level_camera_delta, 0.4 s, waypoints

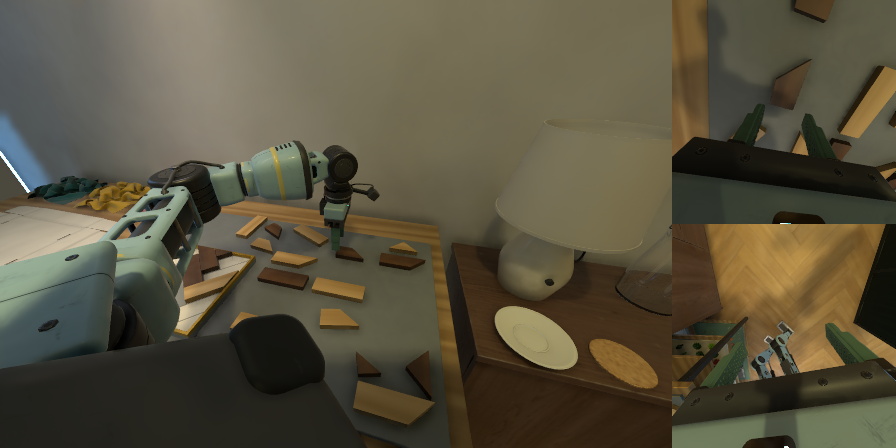R 364 301 -324, 1 100 0, 0 0 -100, 110. L 5 383 535, 0 100 0, -20 0 -98, 53. Base. Head 55 32. Camera 449, 0 53 85, 100 0 0

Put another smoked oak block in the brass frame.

R500500500 L509503504501507499500 E499500
